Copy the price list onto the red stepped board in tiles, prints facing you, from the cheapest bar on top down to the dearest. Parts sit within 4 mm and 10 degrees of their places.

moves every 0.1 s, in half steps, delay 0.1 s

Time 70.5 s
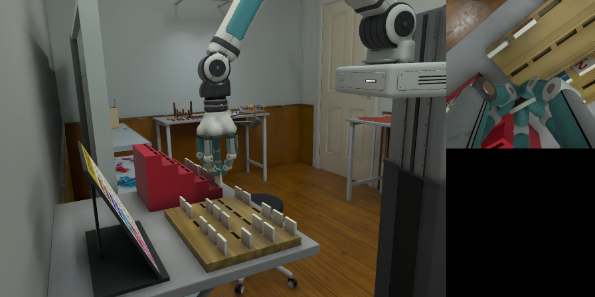C513 R492560454502600495410499457012t500488645i512494646m508513646r492512646l487494646e551417475

R455480579492500497500
R463494566494500499500
R473506549496500499500
R488514527
R497516510
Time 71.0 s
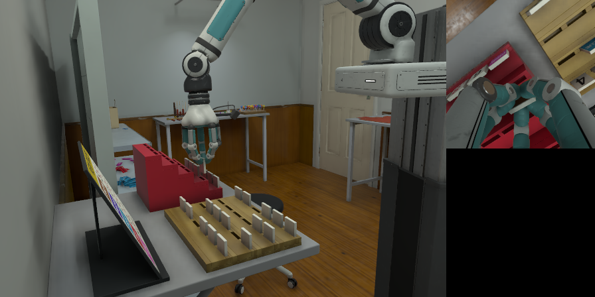C513 R482558470503599489410498457012t500488645i512494646m508513646r492512646l487494646e547418487

hold
hold
hold
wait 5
R502500502
R502504502
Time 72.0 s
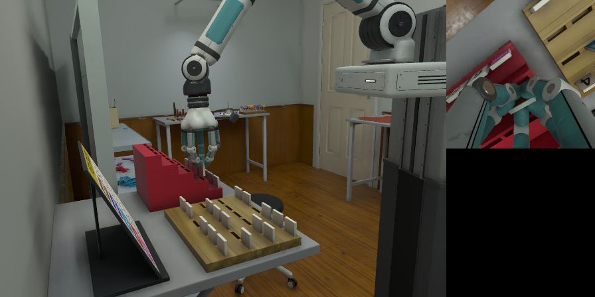C513 R481560471503599490410498457012t500488645i512494646m508513646r492512646l487494646e545420487

R501508504
R501508506
R499508508
R499508510
R499508508
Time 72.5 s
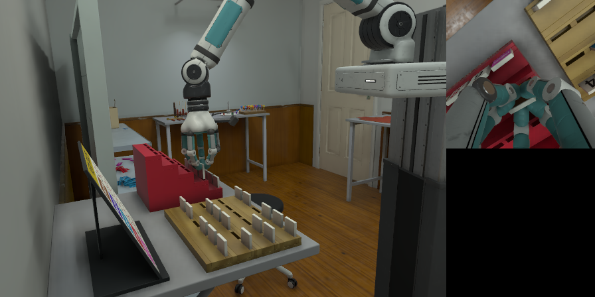C513 R481563472503599490410498457012t500488645i512494646m508513646r492512646l487494646e544422487

R502506500506500503500
R505508495511500506500
R507506493513500508500
R507506493511500506500
hold
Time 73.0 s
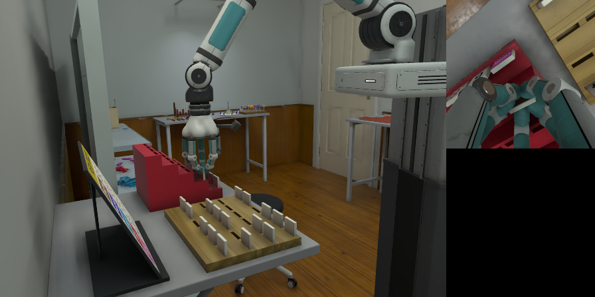C513 R481565471499600497410498457012t500488645i512494646m508513646r493512646l487494646e544422485

R502500500502500502500
R502498502
hold
hold
hold
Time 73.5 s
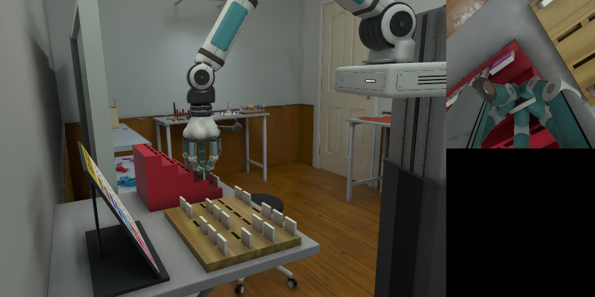C513 R482566471498600499410498457012t500488645i512494646m508513646r493512646l487494646e544422483

hold
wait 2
R504498503r501496498l501503499
Rt500497500i502502499m501500499r499499499l498501500
R504498503t500492501i507500500m504504500r496504500l493500500
R504498503t500491501i509499501m505505500r494505500l492499501
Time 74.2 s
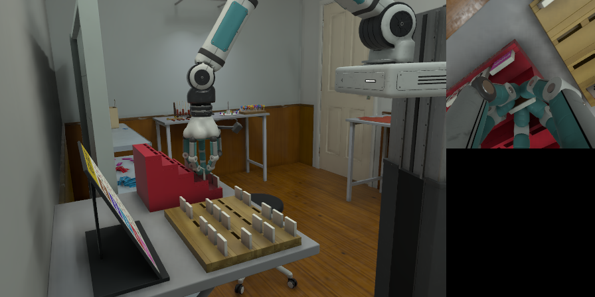C513 R482566471498600499410498457014t500486645i513494646m508513646r492513646l487494646e545422483

Rt500493501i509499502m505505501r494505501l492499502
R503496504i505499501l495499501
R504486503i502500500m501501500r499502500l498500500
R502476502
R503460496
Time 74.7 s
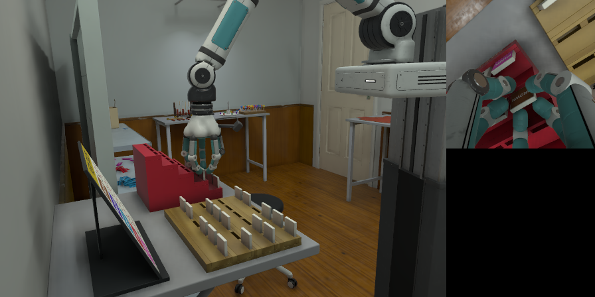C513 R482563471498600499410498457029t500478647i522493647m513518646r487518646l478493646e546420484

R508452487
R516466458
R524490427500500498500
R528508409
R529514405
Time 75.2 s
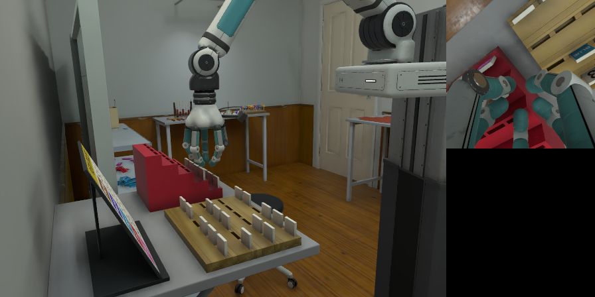C513 R486558456499600499410499457029t500478647i522493647m513518646r487519646l478493646e550417477

R529516407500500500500
R528516409
R530518409
R531516407500500498500
R528518411
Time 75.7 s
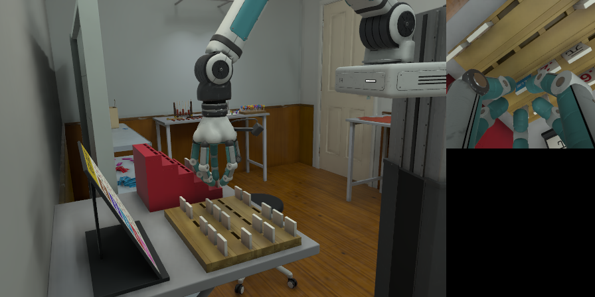C513 R493562433499600500410499457029t500478647i522493647m513518646r487519646l478493646e552420465

R525520419
R521524436
R516526456
R509522479
R505516495
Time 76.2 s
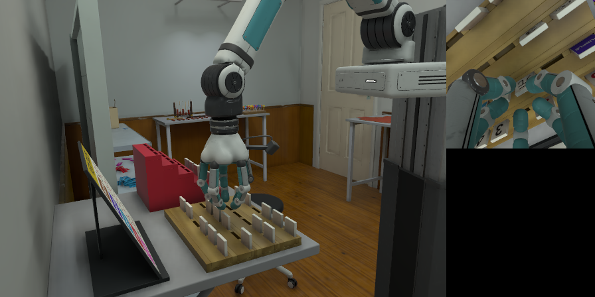C513 R498569415500600501410500457029t500478647i522493647m513518646r487519646l478493646e553428454

R502508500
R502502502
hold
hold
R502504502
R502512502
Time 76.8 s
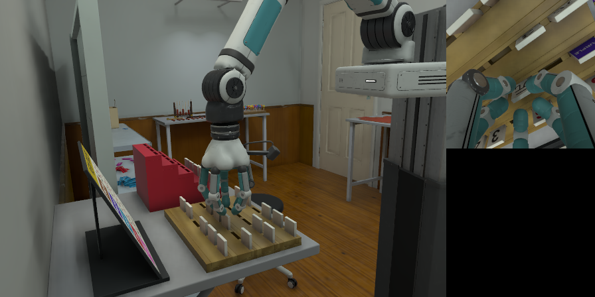C513 R498571415500600500410500457029t500478647i522493647m513518646r487519646l478493646e552430453

R502518502
R500518502t500502500i498500500m500499500r501499500l501500500
R500514502t500505500i495501500m498496500r503496500l504501500
R500508500t500508500i492502500m496494500r505493500l508503500
Rt500505500i495502500m494492500r506492500l510503500
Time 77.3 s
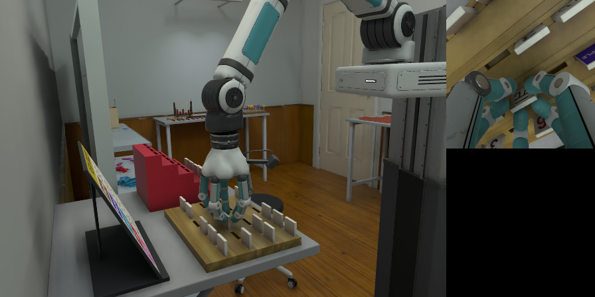C513 R498576415500600500410500457024t500481647i519494647m512516646r488517647l480493647e551433452

Rt500505500i495502500m497496500r503496500l505502500
Rt500501500i498501499m499499499r501498499l502501499
Rt500503498i494503496m497495496r503495496l505503496
Rt500506496i490505494m494491494r506491494l509504494
R502496502t500507496i489505493m493490493r507489493l511505493
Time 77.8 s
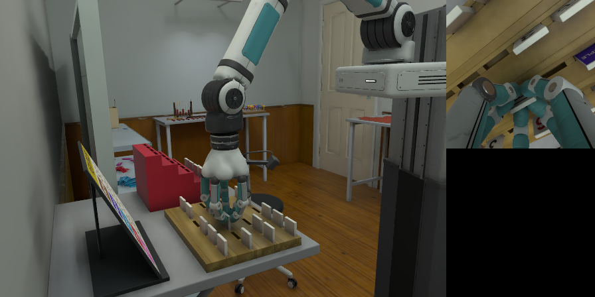C513 R498576415500600500410500457013t500487646i514494646m509513646r491513646l487494646e551434452

R502486502i490505494
R502474502t500499501i498503499m499497499r501497499l502503499
R502456502
R501440504t500499500r501497498
R496418514498500500500m499497498
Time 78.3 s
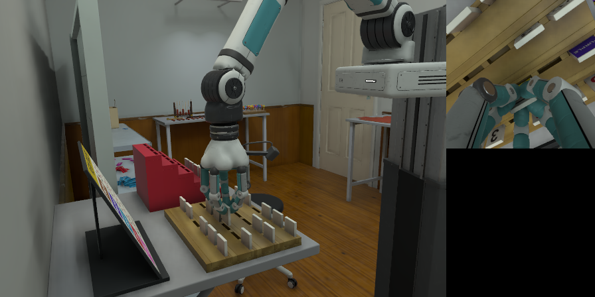C513 R498569415500600500410500457012t500488645i512494646m508512646r492512646l488494646e552430453

R490408527
R479414550496500497500
R466432572496500497500
R458456589496500497500
R455478597
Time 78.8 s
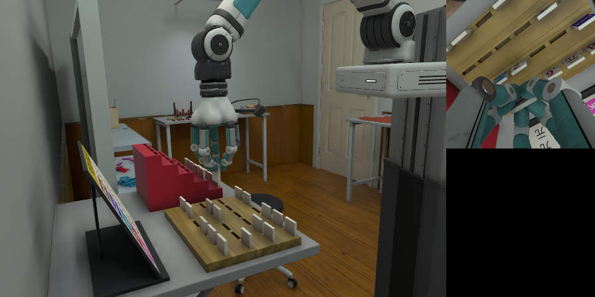C513 R492549427501600497410499457012t500488645i512494646m508513646r492513646l488494646e557416463

R452492601498500500500
R452496601496500499500
R454498601496500499500
R454498601
R454498601498500500500
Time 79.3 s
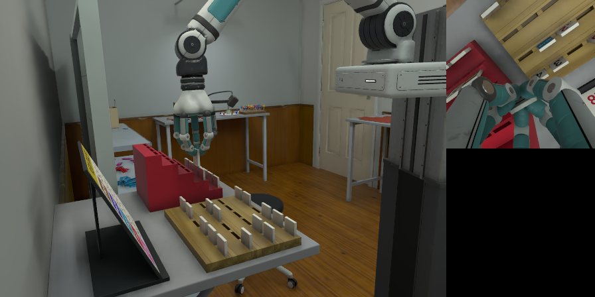C513 R479547453502600494410499457012t500488645i512494646m508513646r492513646l488494646e551416477

R452498601496500499500
R452500602
R454500601498500500500
R455502597498500500500
R458506589498500500500
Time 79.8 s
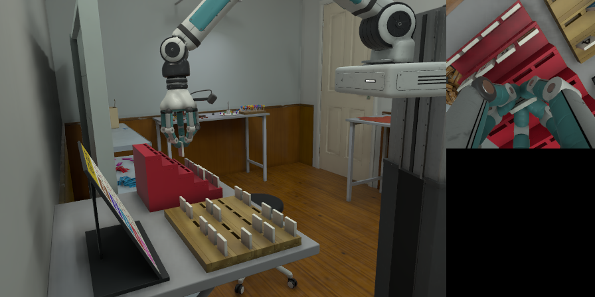C513 R466548480503600491410499457012t500488645i512494646m508513646r492513646l488494646e544421491

R466512574498500500500
R476516555
R488518531
R496516512500500502500
R502508502
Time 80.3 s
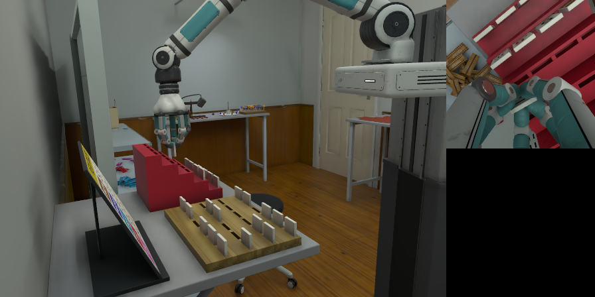C513 R458552495503599489410498457012t500488645i512494646m508513646r492513646l488494646e539429499

hold
hold
hold
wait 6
R502504502
R504508503
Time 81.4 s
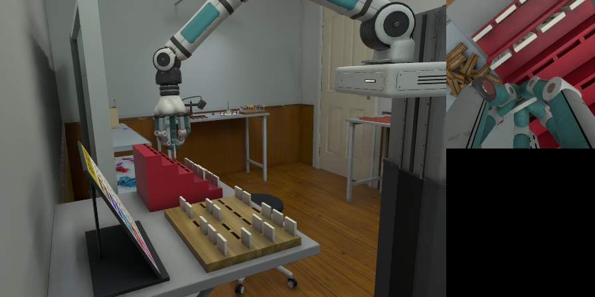C513 R458553495503599489410498457012t500488645i512494646m508513646r492513646l488494646e539429499

R501510506
R499508508
R499508510
R499506508
R502506500506500503500
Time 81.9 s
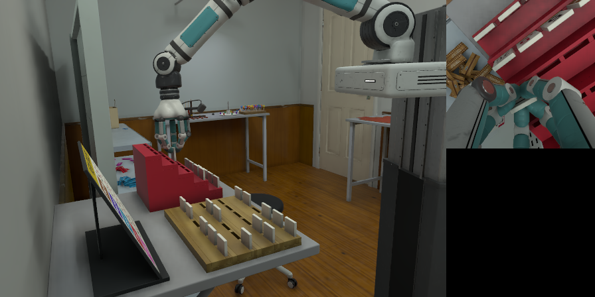C513 R458556496503599489410498457012t500488645i512494646m508513646r492513646l488494646e538431500

R507508495511500506500
R507508491513500506500
R507504493511500506500
R504500497507500505500
hold
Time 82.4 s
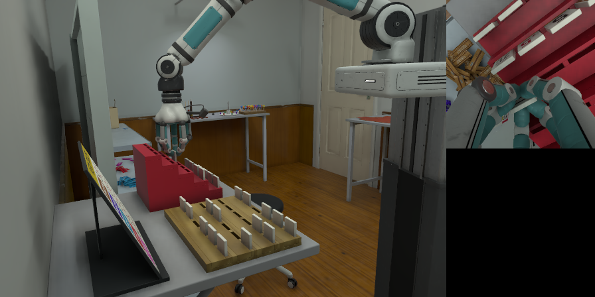C513 R459558495498600499410498457012t500488645i512494646m508513646r493513646l488494646e539430497

hold
hold
hold
hold
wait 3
R504500503t500499500i500502499m500498499r500498499l500502499
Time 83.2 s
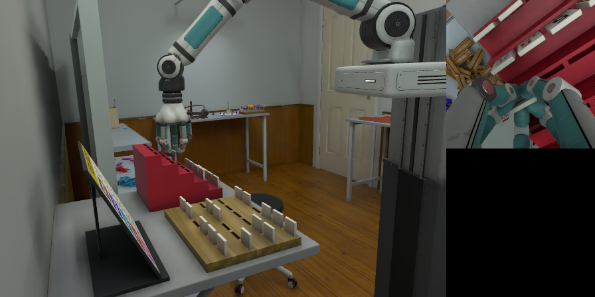C513 R459558495498600499410498457012t500488645i512494646m508513646r493513646l488494646e539430496

Rt500495501i504501500m503501500r497501500l496501500
Rt500491502i508500501m505505501r495505501l492500501
R504496503t500491501i508499501m505505501r495505501l491499501
R504494503i508499501m505504501r495505501l492499501
R504486503t500498500i503499500m502502500r498502500l496499500
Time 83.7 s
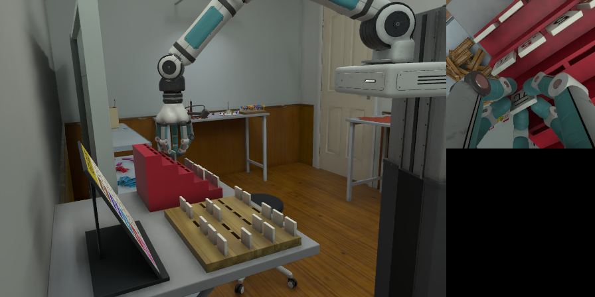C513 R459558495498600499410498457026t500479646i519493646m512517646r488517647l480493646e539430497

R504474501i501500500l499500500
R507458493
R517450482
R538468457
R560492431500500498500
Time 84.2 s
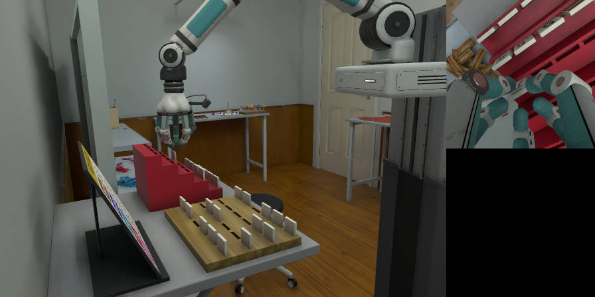C513 R461549492498600499410497457029t500477646i521493646m513518646r487518646l478493646e542424496

R570508417
R572514413
R572516415
R572516415
R572516417
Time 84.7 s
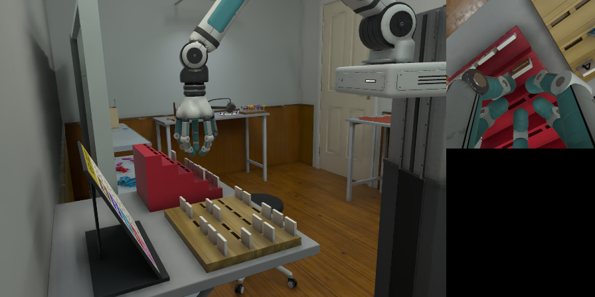C513 R480552469498600500410498457029t500477646i521493646m513518646r487518646l478493646e549416485

R572516417
R572516417
R574516415500500498500
R574516415
R570516417
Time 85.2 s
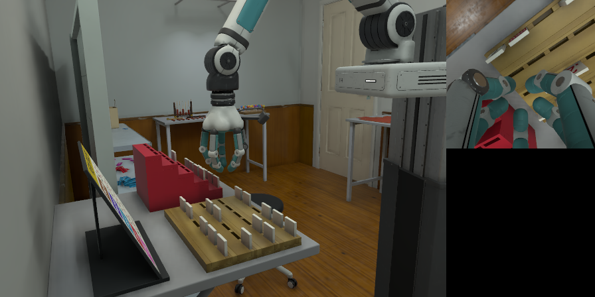C513 R499557446499600500410499457029t500477646i521493646m513518646r487518646l478493646e555413472

R572516417
R572516417
R572516417
R572516417498500498500
R569516421
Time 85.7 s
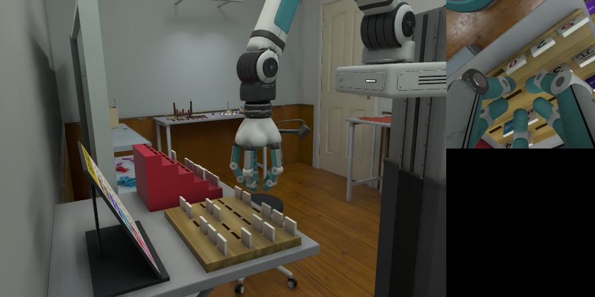C513 R518562422499600500410499457029t500477646i521493646m513518646r487518646l478493646e562414458

R562518426
R550522440
R538526457
R521524479
R509518493
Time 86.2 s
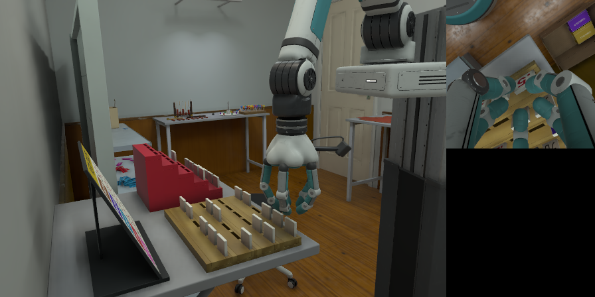C513 R531569406500600500410500457029t500477646i521493646m513518646r487518646l478493646e568418446

R502508500
R502502502500500500500
hold
hold
R502504502
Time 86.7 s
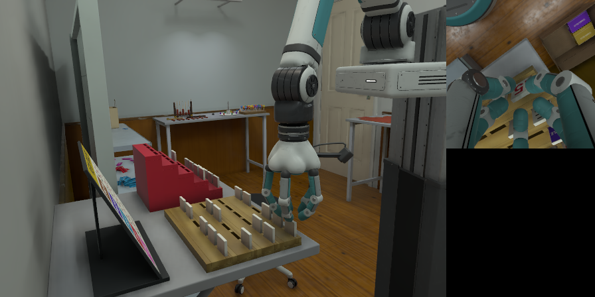C513 R532571405500600500410500457029t500477646i521493646m513518646r487518646l478493646e567421444

R502512502
R502518502
R502518502t500501500i499500500m499499500r501499500l501500500
R502514502t500505500i496501500m497496500r503496500l504501500
R500508502t500508500i492503500m495493500r505493500l508502500
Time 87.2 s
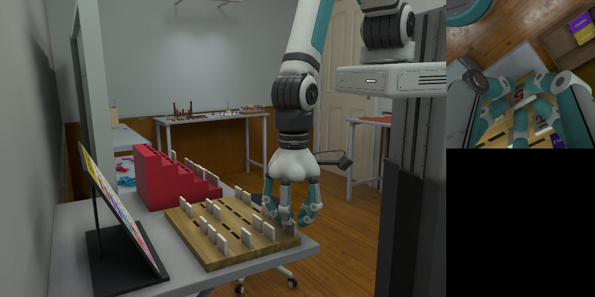C513 R532575405500600500410500457026t500479647i520493646m513517647r488517647l479493646e566424443

Rt500506500i491503500m494492500l510503500
Rt500505500i495502500m497496500l505502500
Ri497502499m499498499r501498499l503502499
Rt500503498i495503496m497495496r504495496l504503496
Rt500505497i491504494m494491494r506491494l509504494
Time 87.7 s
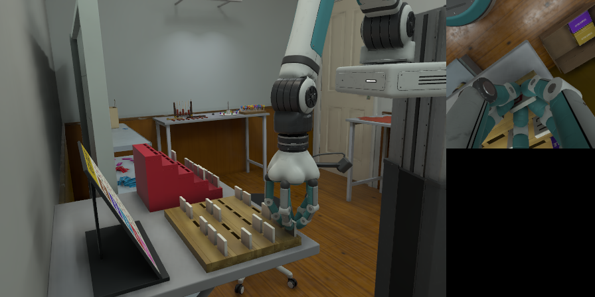C513 R532576405500600500410500457015t500487647i514494647m509513647r490513647l486494647e566424443

R502496500t500506496i489505493m492489493r508489493l511505493
R502488502t500502498i494504496m495492495r505493496l506504496
R502474502t500499500i498503499m499497498r501497498l501503499
R502454502
R499436504
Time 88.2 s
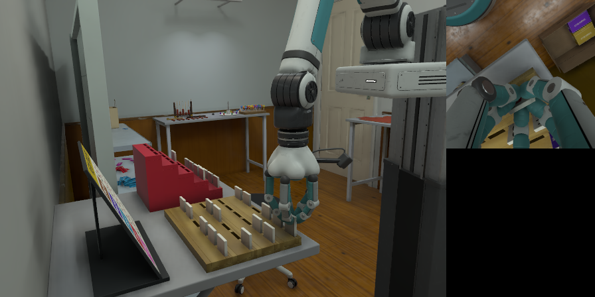C513 R531572405500600500410500457012t500488645i512494646m508512646r492512646l488494645e566422443

R492416513498500500500m498496498l502503499
R483406524
R466414546498500498500
R447434565496500497500
R435460580
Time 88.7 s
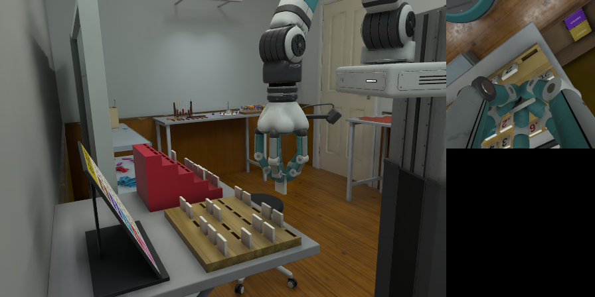C513 R526551412501600498410500457012t500488645i512494646m508513646r492513646l488494646e572409454

R430480587498500500500
R428492587498500500500
R428498587498500500500
R427500589498500500500
R427498589498500500500
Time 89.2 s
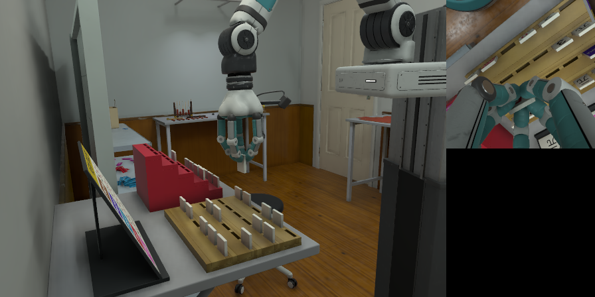C513 R506547435502600495410500457012t500488645i512494646m508513646r492513646l488494646e564407468

R427498589498500500500
R429500589498500502500
R427498589498500502500
R429498589498500500500
R428498587498500500500
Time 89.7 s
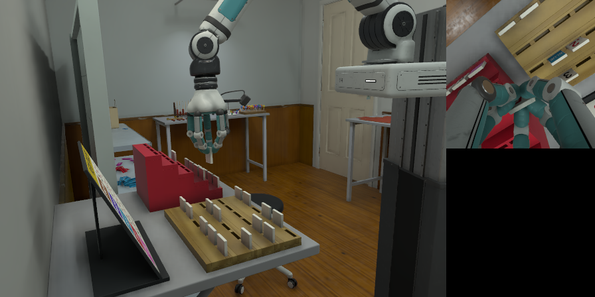C513 R486547458502600492410499457012t500488645i512494646m508513646r492513646l488494646e555411480

R428500587498500500500
R432502586498502500500
R437506580498502500500
R449510566498500502500
R461516549498500502500
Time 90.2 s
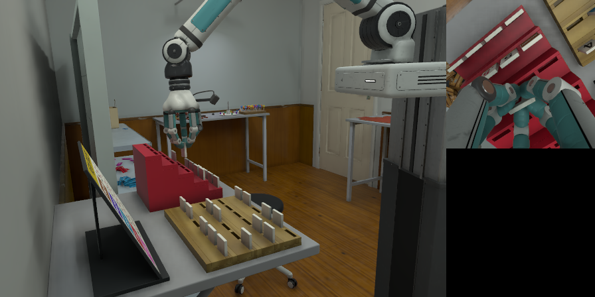C513 R467549480503599490410499457012t500488645i512494646m508513646r492513646l488494646e545420491

R480518528
R495518509
hold
R502500500
hold
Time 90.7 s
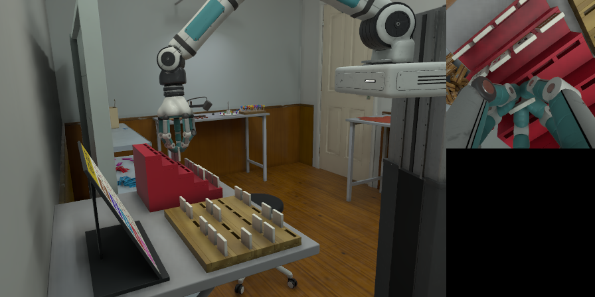C513 R463553485503599489410498457012t500488645i512494646m508513646r492513646l488494646e541426495

hold
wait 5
R502504502
R502508502
R501510504
R501508508
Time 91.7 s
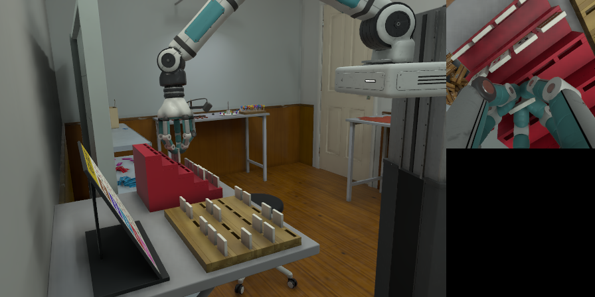C513 R463554485503599489410498457012t500488645i512494646m508513646r492513646l488494646e540427495

R499508510
R499508508
R504508501506500503500
R507506495511500506500
R507506493513500506500
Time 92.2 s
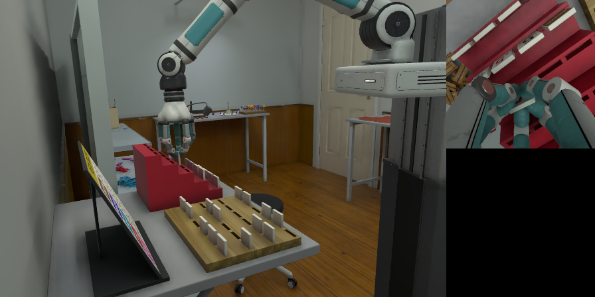C513 R463557486502600492410498457012t500488645i512494646m508513646r492513646l488494646e539428495

R505506493513500506500
hold
hold
hold
hold
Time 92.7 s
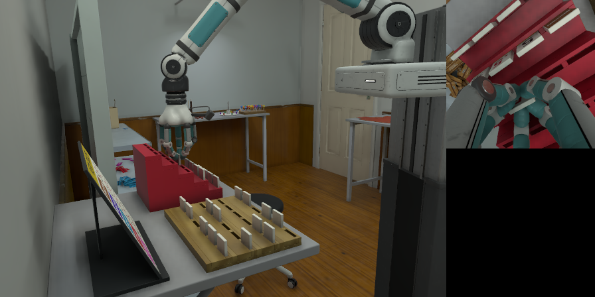C513 R463558485499600499410498457012t500488645i512494646m507513646r492513646l488494646e540427491

hold
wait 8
R504498503
R506500503t500499500i500502499m500497499r500497499l500502499
Rt500495501i504501500m503501500r498501500l496501500
R504498503t500491502i508500501m505505501r495505501l492500501
